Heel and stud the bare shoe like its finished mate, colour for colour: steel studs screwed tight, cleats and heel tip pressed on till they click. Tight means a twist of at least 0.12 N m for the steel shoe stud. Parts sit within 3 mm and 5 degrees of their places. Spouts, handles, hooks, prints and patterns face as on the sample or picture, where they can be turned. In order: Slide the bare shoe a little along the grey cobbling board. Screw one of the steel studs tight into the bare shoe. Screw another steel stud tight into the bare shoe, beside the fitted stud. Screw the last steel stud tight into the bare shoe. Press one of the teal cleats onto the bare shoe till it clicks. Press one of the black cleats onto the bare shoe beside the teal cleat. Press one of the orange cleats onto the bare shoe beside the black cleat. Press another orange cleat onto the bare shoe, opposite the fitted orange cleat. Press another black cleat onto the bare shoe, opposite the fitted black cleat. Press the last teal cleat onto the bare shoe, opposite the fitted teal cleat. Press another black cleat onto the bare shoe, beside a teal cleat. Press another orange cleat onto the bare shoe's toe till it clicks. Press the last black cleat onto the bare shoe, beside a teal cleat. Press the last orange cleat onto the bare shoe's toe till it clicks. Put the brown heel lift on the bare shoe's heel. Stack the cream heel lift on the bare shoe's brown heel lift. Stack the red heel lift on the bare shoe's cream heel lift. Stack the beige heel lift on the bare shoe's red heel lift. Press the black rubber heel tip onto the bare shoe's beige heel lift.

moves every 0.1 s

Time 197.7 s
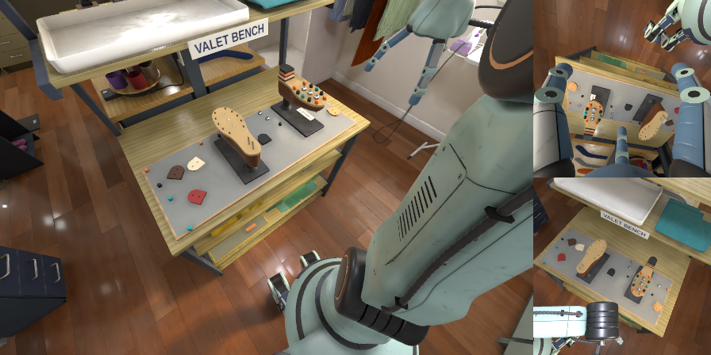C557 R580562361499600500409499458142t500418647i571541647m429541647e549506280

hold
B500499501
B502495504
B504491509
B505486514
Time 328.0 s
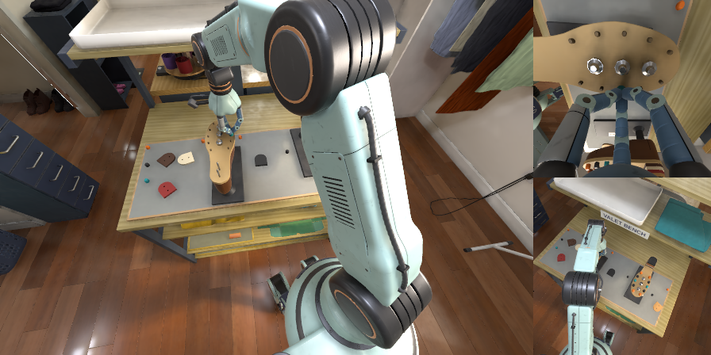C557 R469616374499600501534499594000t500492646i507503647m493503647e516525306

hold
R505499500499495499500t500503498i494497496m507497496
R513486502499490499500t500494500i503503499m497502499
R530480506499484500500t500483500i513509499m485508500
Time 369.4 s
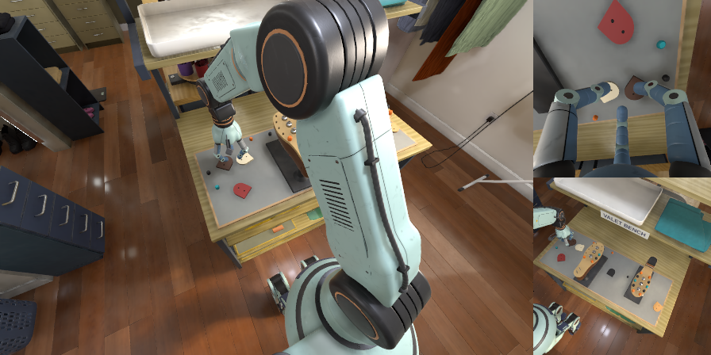C557 R466636362501600499405501530040t500472647i524514646m476514647e514525305

R449530495500501501500
R451530495
R458527495501501501500
R467523496
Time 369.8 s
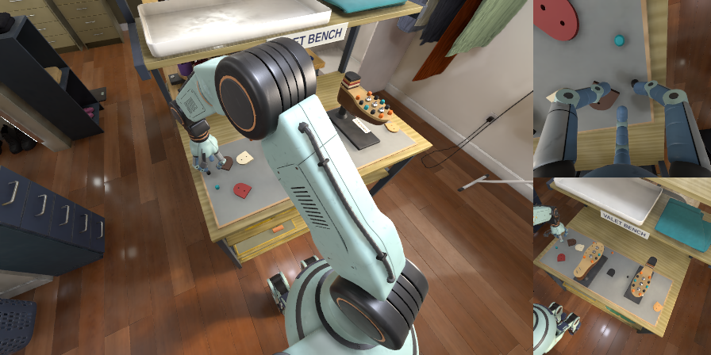C557 R446648359501600500405501531040t500472647i524514646m476514647e501537309

R479518498
R489514500
R496507500
hold
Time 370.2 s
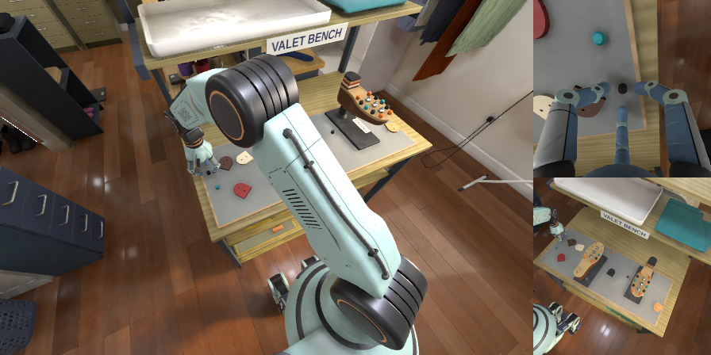C557 R442653359500600500405500531040t500472647i524514646m476514647e496543311

hold
R500500500
hold
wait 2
R500506500t500505500i496498500m505497500
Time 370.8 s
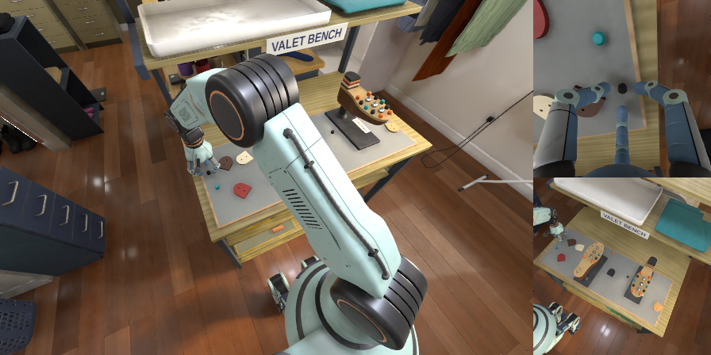C557 R442653359500600500405500531039t500472647i524514646m476514647e496543311

R499512500
R499513500t500505500i496498500m505497500
R499509500t500505500i496498500m505497500
R500505500t500505500i496498500m505497500
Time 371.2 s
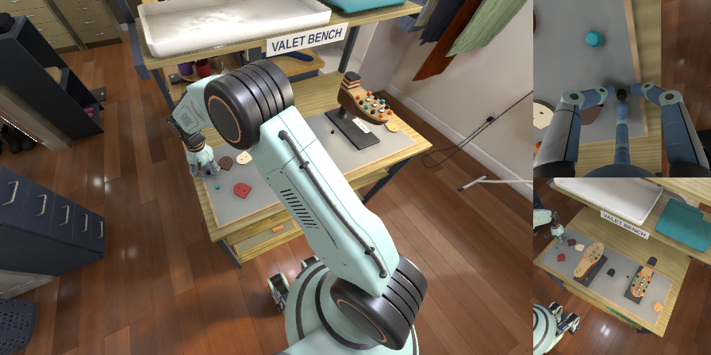C557 R441658359500600500405500531026t500479647i519511646m482510647e495545312

Rt500505500i496498500m505497500
Rt500505500i496498500m505497500
Rt500505500i496498500m506496499
Rt500505500i496497500m506496499
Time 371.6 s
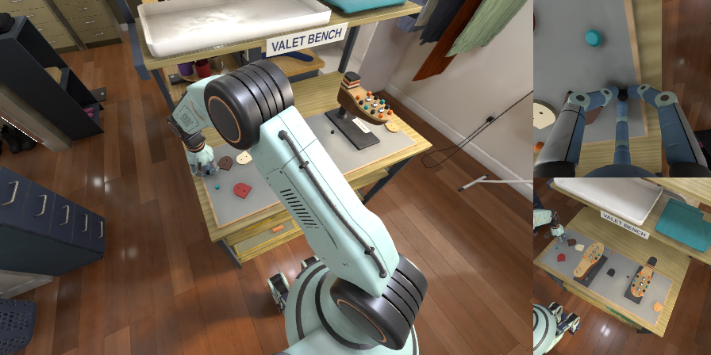C557 R441658359500600500405500531015t500486647i515509647m487508647e495545312

Rt500505500i496497500m506496499
Rt500501500i498499500m501499500
Rt500504498i496498498m506497497
Rt500507496i492495495m510494494
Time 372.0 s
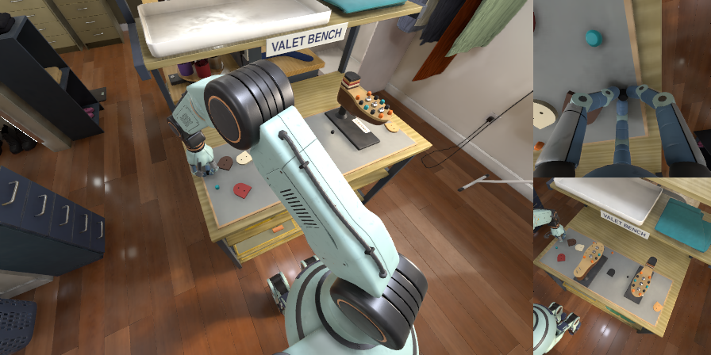C557 R441658359500600500405500531012t500487647i513508647m488507647e495545312

Rt500510495i489493493m513492492
R500499500t500509495m512493493
R502492500
R505484501
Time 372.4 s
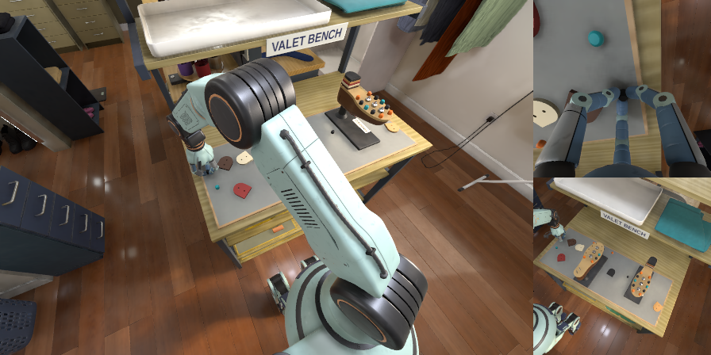C557 R442656359500600500405500531011t500488646i513508646m489506647e495544311

R514477503t500508496
R524473505
R537469508
R546467509
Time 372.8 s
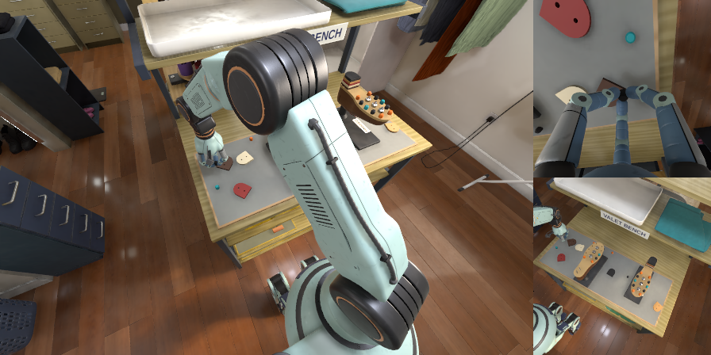C557 R455643362499600500405499531011t500488646i513508646m489506647e503535309

R550466510499501499500
R552466510
R553467511
R554468511
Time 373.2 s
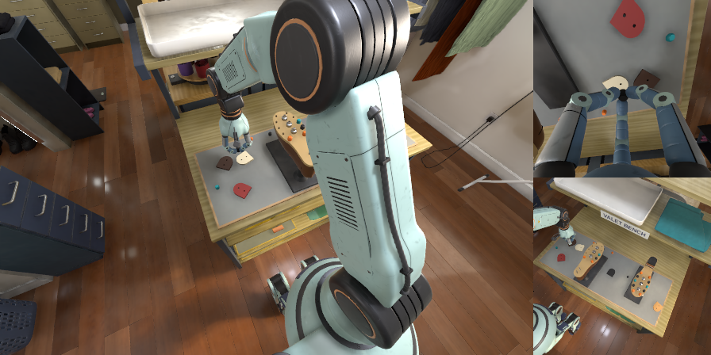C557 R477629366500600500405500532011t500488646i513508646m489506647e518523305

R554469511
R554469511
R553472511
R550476511
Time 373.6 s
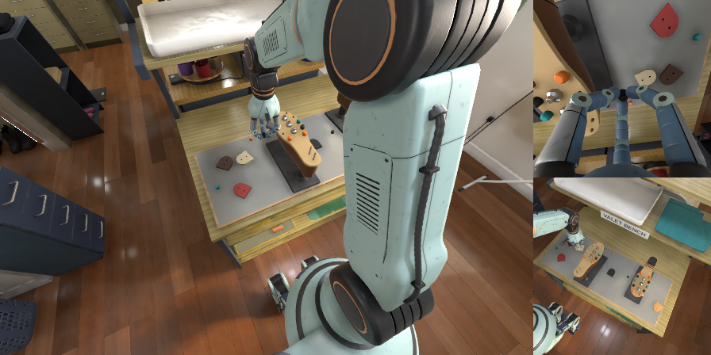C557 R501616371499600500405500532011t500488646i513508646m489506647e529516299

R543483510
R535490509
R523499506
R512505503
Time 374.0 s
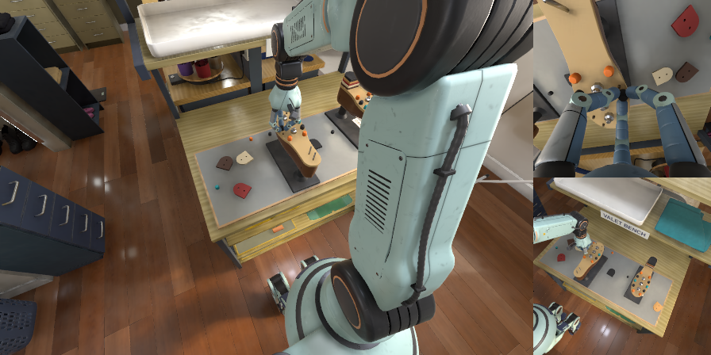C557 R514613374500600499405500532011t500488646i513508646m489506647e535514298

R505506501
hold
hold
hold
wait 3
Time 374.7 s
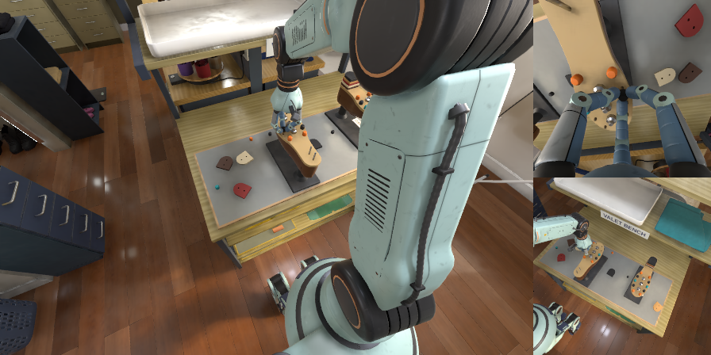C557 R515614374500600500405500532011t500488646i513508646m489506647e535515299

R500504500
R501507500
R501507500
R501505500
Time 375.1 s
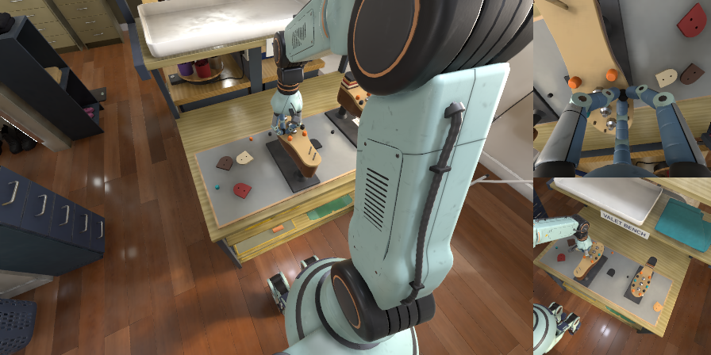C557 R515616374500600499405500532011t500488646i513508646m489506647e535515299

R500505500
R500505500
hold
hold
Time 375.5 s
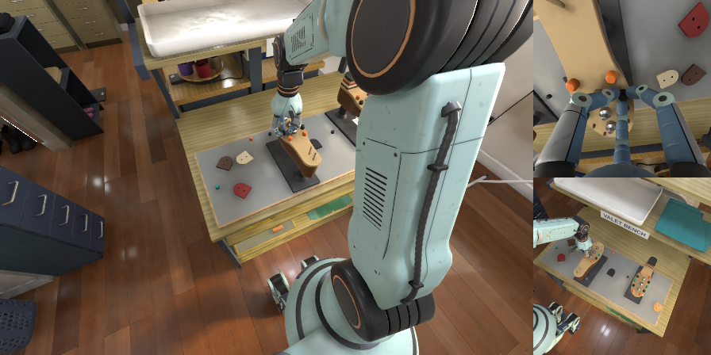C557 R515618374500600499405500532011t500488646i513508646m489506647e535515300

hold
R499499500t500504498i495497497m506497497
Rt500501500i499500500m501500500
R499499500t500498500i502501500m498501500
R499499499t500496500i504502500m497502500
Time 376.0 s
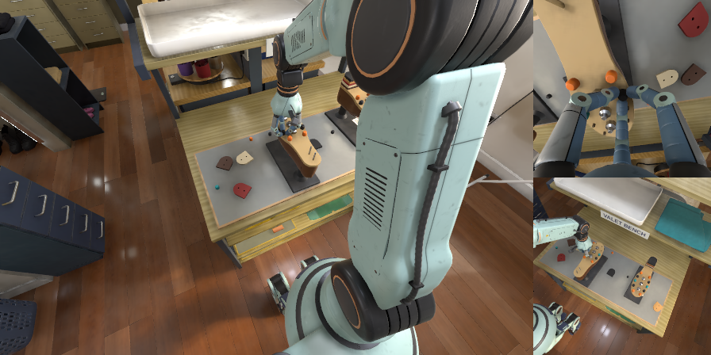C557 R515618374500600500405500532014t500486647i514508647m487507647e535515300

R499497499m497502499
R499494500i502501500
R500491500t500498500i499500500m498501500
R500489500t500498500i499500500
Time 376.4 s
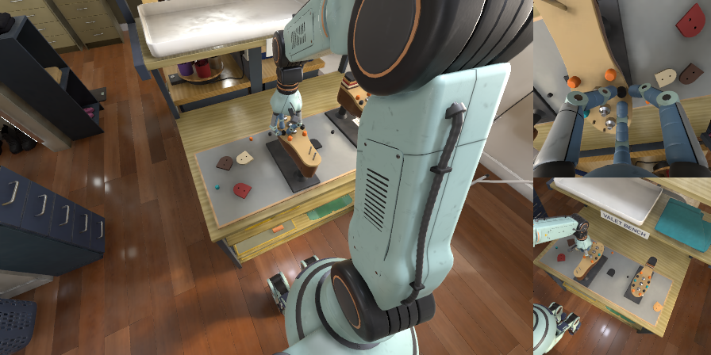C557 R514615374500600500405500532020t500483647i517510646m485509646e535515299

R500492500m499501500
hold
Ri501500500
hold
Rt500505500i497498500m504498500
